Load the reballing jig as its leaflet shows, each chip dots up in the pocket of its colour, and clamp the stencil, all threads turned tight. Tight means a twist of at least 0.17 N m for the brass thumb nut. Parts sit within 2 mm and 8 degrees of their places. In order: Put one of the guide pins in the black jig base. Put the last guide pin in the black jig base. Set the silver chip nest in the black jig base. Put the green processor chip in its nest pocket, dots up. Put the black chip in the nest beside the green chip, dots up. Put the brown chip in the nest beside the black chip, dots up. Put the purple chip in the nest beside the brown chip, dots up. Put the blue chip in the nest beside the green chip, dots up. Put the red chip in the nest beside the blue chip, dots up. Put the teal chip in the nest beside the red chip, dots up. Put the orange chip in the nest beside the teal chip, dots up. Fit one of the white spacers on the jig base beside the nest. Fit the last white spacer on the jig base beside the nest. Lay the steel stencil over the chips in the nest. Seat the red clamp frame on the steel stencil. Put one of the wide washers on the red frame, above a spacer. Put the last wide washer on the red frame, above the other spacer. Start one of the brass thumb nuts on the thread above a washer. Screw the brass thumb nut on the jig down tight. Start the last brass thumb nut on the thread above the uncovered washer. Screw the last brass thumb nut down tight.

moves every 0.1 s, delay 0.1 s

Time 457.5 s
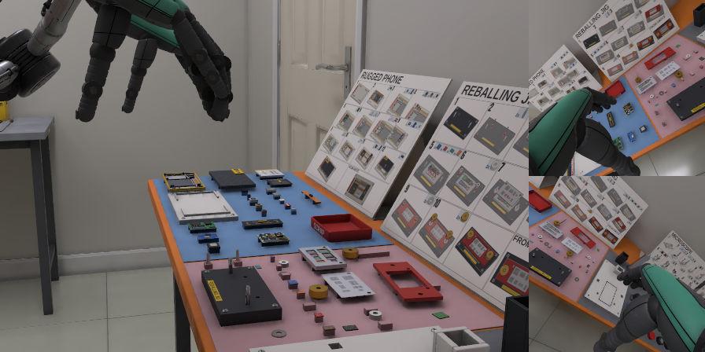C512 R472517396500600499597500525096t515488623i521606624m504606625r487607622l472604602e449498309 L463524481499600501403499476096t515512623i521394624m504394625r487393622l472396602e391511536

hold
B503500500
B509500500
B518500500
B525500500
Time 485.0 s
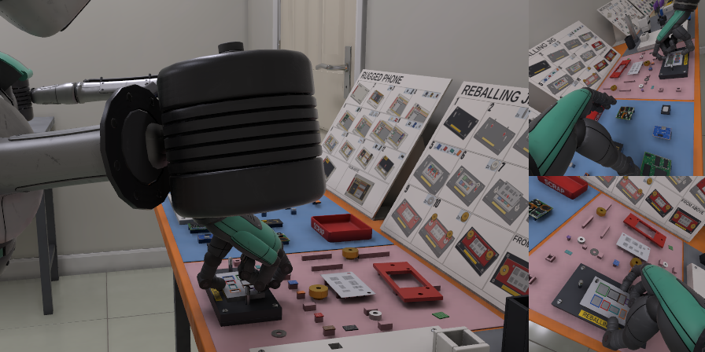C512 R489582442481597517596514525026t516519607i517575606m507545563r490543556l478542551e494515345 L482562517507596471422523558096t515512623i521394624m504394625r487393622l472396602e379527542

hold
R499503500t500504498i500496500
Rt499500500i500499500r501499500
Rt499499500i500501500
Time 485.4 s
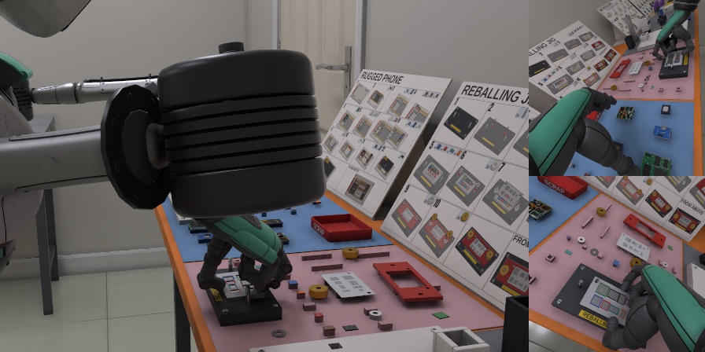C512 R489582442482597517596514525027t516518607i516575606m507545563r490543556l478542551e494515345 L482562517507596471422523558096t515512623i521394624m504394625r487393622l472396602e379527542

Rt499498500i500502500
Rt499498501i499503502
Rt499498502i499503503
Rt500498502i499503504
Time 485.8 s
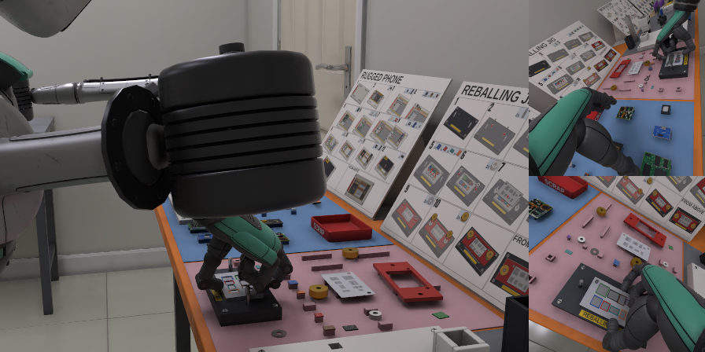C512 R489582442481597517596514525030t515516609i516575606m507545563r491542556l478542551e495515345 L482562517507596471422523558096t515512623i521394624m504394625r487393622l472396602e379527542

Ri499504504
R500497500
R501486500499500500500i499505504
R511480498498499499500t500500499i499504502
R528482495498499497500i500500499m500499504r500499503l500499503e495490491
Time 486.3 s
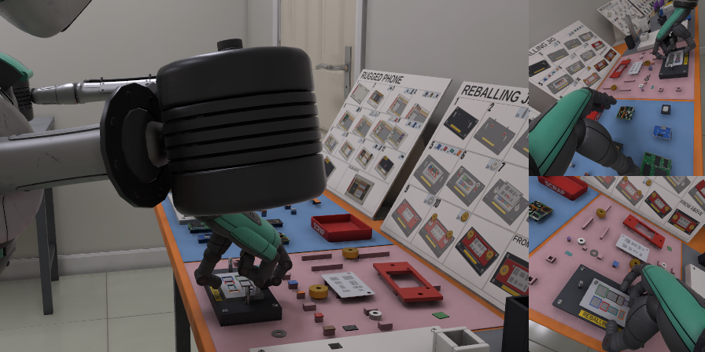C512 R490578442482597516596514525033t515514609i515580610m507545563r491542556l478542551e494513344 L482562517506596471422523558096t515512623i521394624m504394625r487393622l472396602e379527542

R541488493497498496500m500499506r499499504e496495489
R547494492497498496500r500497505l501498506e497500491
R549499492497498495500m500500506r500499506l500499504e498502494
R549499492497498494500m500500506l500500503e498499495
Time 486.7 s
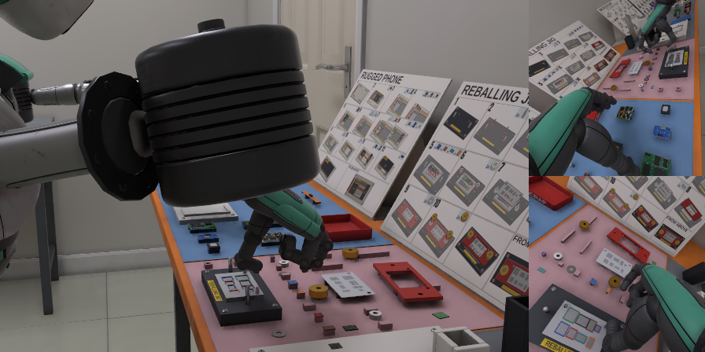C512 R508574439487598512596510527032t515515608i516579609m507544568r490540561l478540555e492512340 L482562517506596471422523558096t515512623i521394624m504394625r487393622l472396602e379528542

R548501492497498495500r499501503l500500502
R549501492497499495500r499500502
R550502491497499495500r500500502
R549502492497498494500l500500501e502503504
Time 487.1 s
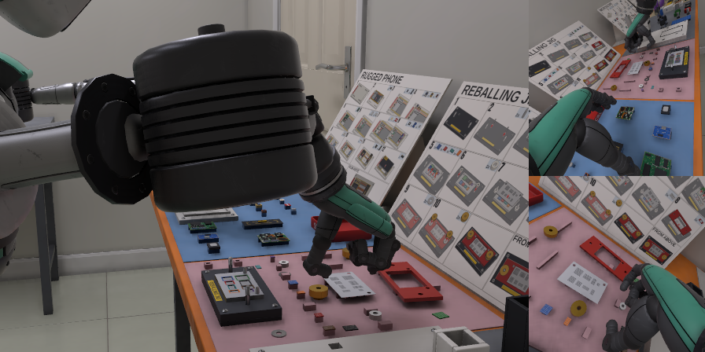C512 R526574436493599507595505529032t515515608i516579609m507544574r490540565l478540558e492513340 L482562517507596471422523558096t515512623i521394624m504394625r487393622l472396602e379527542

R547504492497498494500r500500501e502502505
R544507493497498494500e503503508
R534513495498499495500l501500501
R518519497499499496500
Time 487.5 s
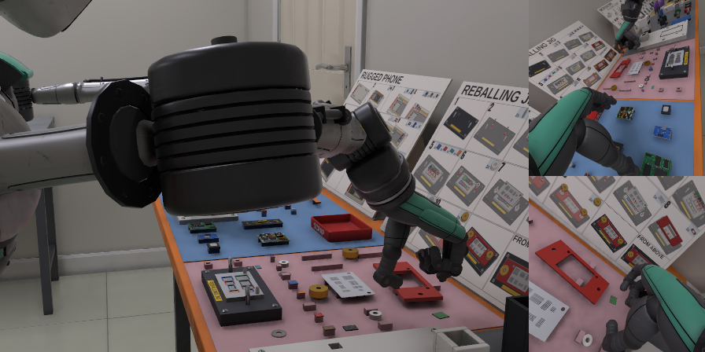C512 R547576432500600502595499532032t515515608i516579609m507544574r490540566l478540559e494514342 L482562517507596471422523558096t515512623i521394624m504394625r487393622l472396602e379527542

R505517499l501499501
R500508500
hold
hold
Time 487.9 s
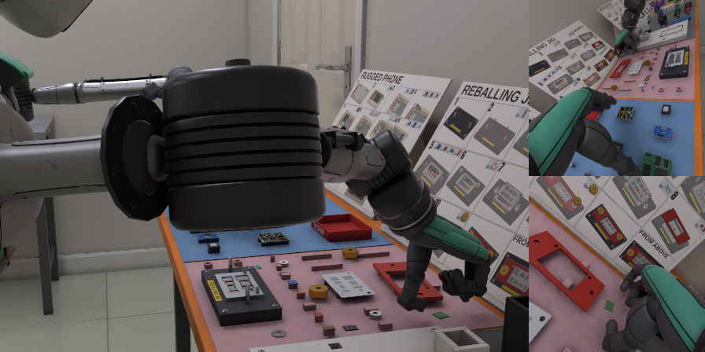C512 R552582431503600502594496533032t515515608i516579609m507544574r490540566l479539560e495517343 L482562517507596471422523558096t515512623i521394624m504394625r487393622l472396602e379527542

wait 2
Rt501502498i500497499
R500501500t502508498i501492499
Rt502511498i502489499
R500502501t501512499i501488500
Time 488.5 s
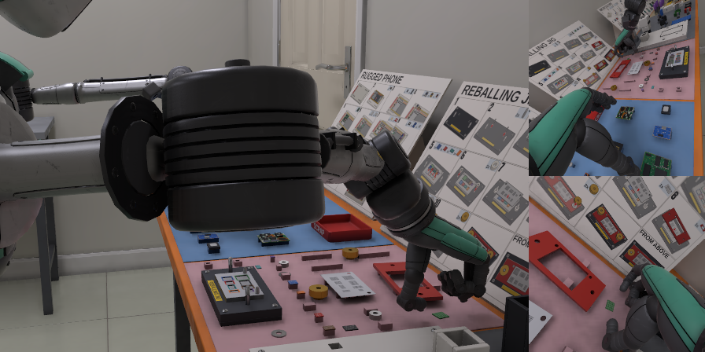C512 R552583431503600502594496533028t516517607i516576608m507544574r490540566l479539560e495517343 L482562517507596471422523558096t515512623i521394624m504394625r487393622l472396602e379527542

Ri501495500
R500501500t500505500i500495500
R500501500t500500501i500499500
R500502500t500497499i501493498m500500499r500500499l500500499
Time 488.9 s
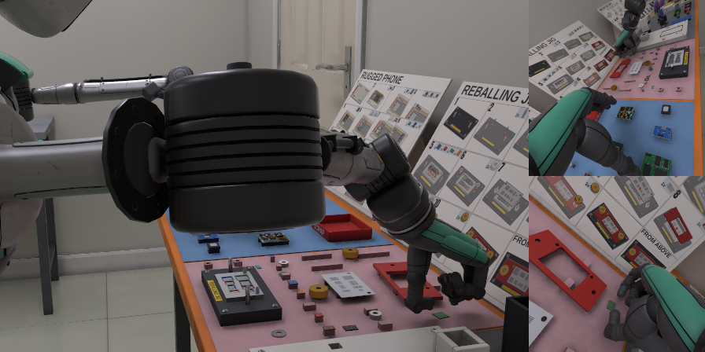C512 R552583432503600502594496533010t517529606i517565608m507544574r490540566l479539560e495518344 L482562517507596471422523558096t515512623i521394624m504394625r487393622l472396602e379527542

Rt500497500i500499500m500500501r500500499l500501500
R500502500t500501500i500499500r500500499
R500507500t501508498i501495498m500500499r500500498l500500499
R500512500t501501500i500501500m499500500r500500501l500499500
